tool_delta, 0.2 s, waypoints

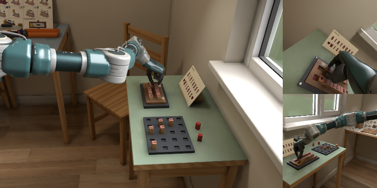R 88 633 1115, 4 100 2, 100 -4 7, 4, tips 15 34 124, 16 61 125, 7 45 62, -10 42 56, -22 42 51. Base. Camera 687, 2 53 85, 100 -3 0

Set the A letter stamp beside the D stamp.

R495500504500500500496t500507498i501493498m500500500r500500501l500500500 B500500500
